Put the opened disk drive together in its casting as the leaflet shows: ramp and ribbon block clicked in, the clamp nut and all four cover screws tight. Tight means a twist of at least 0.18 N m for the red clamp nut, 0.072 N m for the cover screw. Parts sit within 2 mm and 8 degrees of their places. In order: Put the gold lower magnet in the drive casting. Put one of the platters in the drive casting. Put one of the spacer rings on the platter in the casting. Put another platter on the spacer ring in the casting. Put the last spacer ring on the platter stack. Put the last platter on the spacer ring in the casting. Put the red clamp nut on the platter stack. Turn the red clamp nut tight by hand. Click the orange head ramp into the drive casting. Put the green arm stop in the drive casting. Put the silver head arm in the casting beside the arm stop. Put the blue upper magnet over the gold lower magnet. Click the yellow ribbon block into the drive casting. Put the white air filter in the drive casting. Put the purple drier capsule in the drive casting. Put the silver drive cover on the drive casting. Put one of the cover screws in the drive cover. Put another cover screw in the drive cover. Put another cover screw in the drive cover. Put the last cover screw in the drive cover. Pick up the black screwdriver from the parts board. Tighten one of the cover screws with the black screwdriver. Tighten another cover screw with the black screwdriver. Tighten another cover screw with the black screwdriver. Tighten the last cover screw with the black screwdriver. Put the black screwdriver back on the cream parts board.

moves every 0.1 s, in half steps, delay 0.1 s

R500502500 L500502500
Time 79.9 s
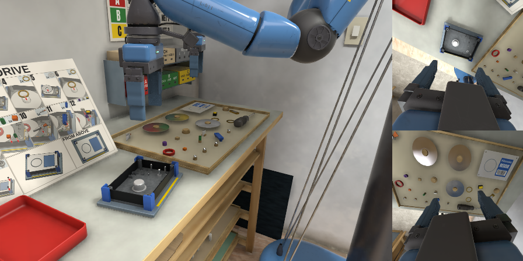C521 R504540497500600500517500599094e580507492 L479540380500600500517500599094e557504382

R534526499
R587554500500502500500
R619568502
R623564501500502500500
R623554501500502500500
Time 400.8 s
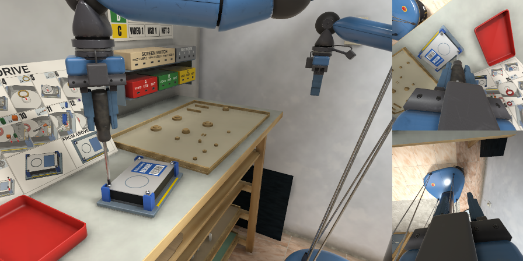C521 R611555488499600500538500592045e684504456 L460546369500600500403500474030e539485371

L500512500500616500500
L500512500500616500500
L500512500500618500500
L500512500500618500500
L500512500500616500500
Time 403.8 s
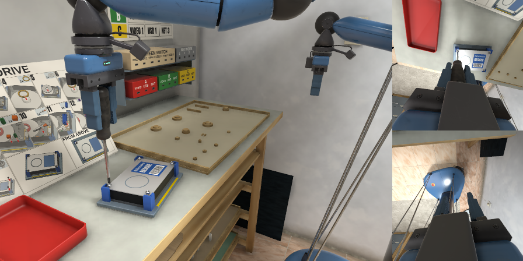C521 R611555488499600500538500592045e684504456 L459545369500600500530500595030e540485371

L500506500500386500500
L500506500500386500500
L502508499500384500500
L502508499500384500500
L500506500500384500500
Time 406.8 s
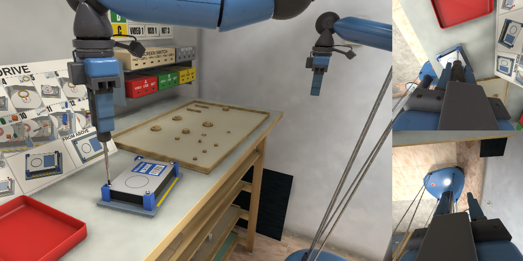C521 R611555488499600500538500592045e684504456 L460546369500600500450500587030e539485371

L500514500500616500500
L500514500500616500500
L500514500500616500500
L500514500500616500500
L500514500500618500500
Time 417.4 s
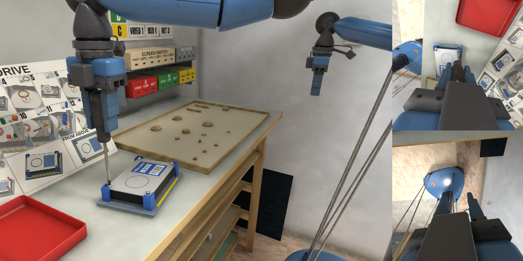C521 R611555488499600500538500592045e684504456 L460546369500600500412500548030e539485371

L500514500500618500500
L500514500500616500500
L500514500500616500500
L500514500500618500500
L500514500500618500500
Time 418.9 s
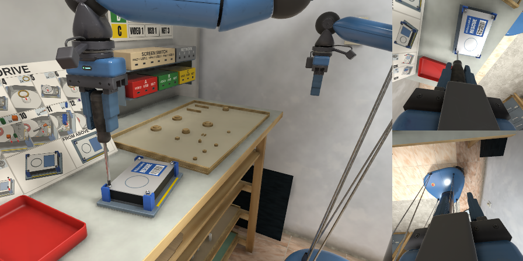C521 R611555488499600500538500592045e684504456 L460547370500600500596500471030e539485371

L500506500
L500500500500492500500
L500498500500452500500
L500502500500408500500
L502504499500390500500
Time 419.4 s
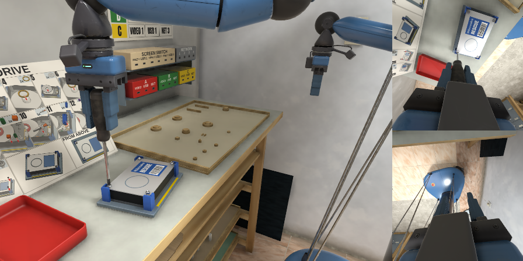C521 R611555488499600500539500592045e684504456 L459546369500600500599500486030e540485371

L500504500500386500500
L500506500500384500500
L500508500500384500500
L500508500500384500500
L500506500500386500500
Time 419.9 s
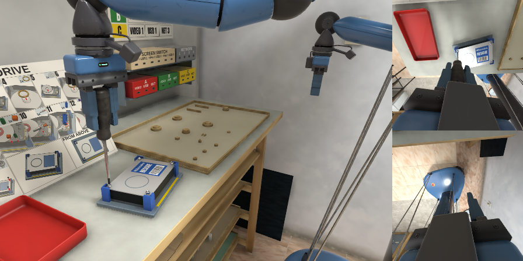C521 R611554488499600500538500592045e684504456 L460545369500600500559500581030e540485371

L500506500500386500500
L500506500500384500500
L502506499500384500500
L502508499500386500500
L500508500500386500500
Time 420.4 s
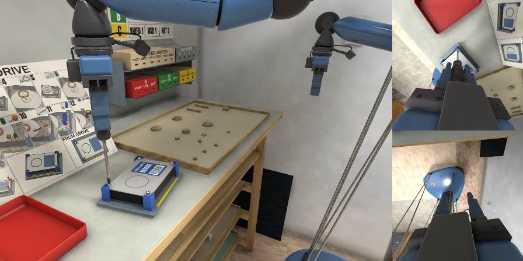C521 R611555488499600500538500592045e684504456 L459545369500600500455500589030e539485371

L500506500500384500500
L500506500500384500500
L502508499500384500500
L502508499500386500500
L502506499500386500500
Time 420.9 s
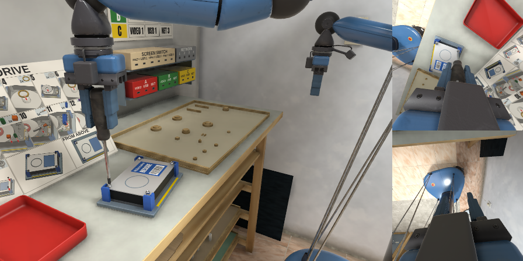C521 R611555488499600500538500592045e684504456 L459545369501600500400501501030e539485371

L500506500500384500500
L501508502498384501500
L501508502498386501500
L500508500500394500500
L500510500500432500500
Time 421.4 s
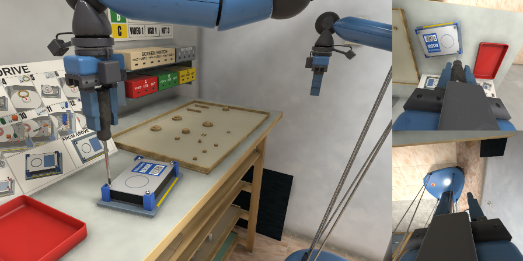C521 R611555488499600500538500592045e684504456 L460545370501600500453500412030e539485371

L500512500
L502516499
L500516500501508502500
L502516499500546500500
L500514500500590500500
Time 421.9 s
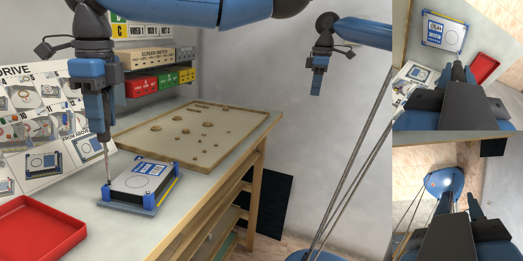C521 R611554488499600500538500592045e684504456 L460546369500600500479500402030e539485371

L500514500500610500500
L500514500500612500500
L500514500500612500500
L500514500500612500500
L500514500500614500500
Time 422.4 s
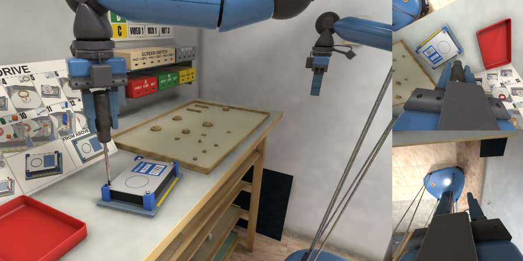C521 R611555488499600500538500592045e684504456 L460547369500600500408500461030e539485371

L500514500499614498500
L500514500499614498500
L500514500500612500500
L500514500500612500500
L500514500500614500500
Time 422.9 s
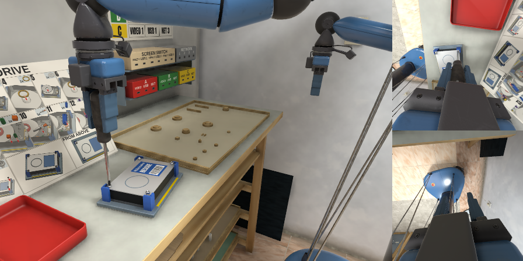C521 R611555488499600500538500592045e684504456 L460547369500600499421500561030e539485371

L500514500499614498500
L500514500499614498500
L500514500500614500500
L500514500500612500500
L500514500500612500500
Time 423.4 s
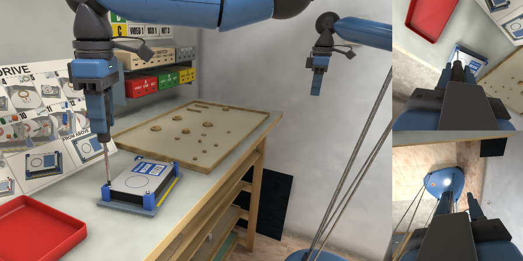C521 R611555488499600500538500592045e684504456 L459547370500600500515500599030e539485371

L500514500500614500500
L500514500500614500500
L500514500500614500500
L500514500500614500500
L500514500500610500500
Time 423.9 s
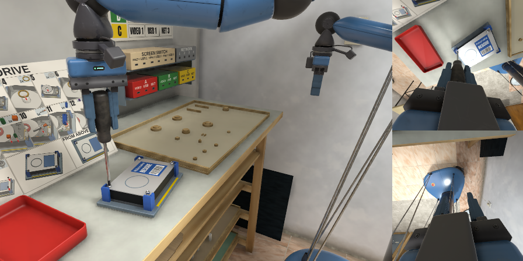C521 R611555488499600500538500592045e684504456 L460547370500600500593500537030e539485371

L500514500500588500500
L500514500500558500500
L500514500500530500500
L500514500500514500500
hold
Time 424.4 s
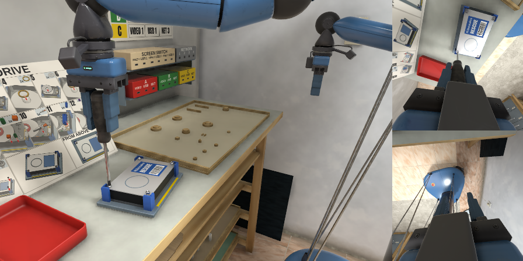C521 R611555488499600500538500592045e684504456 L460547370500600500596500474030e539485371

hold
L500512500500496500500
L500508500500486500500
L502498499500480500500
L504490499500474500500
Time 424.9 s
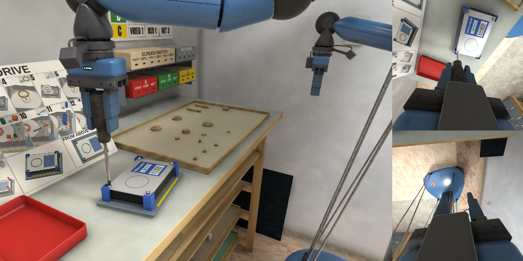C521 R611555488499600500539500592045e684504456 L460547370500600500597500477030e540485371

L510490497500452500500
L515498495500426500500
L519502494500414500500
L518502492500412500500
L518504492500412500500
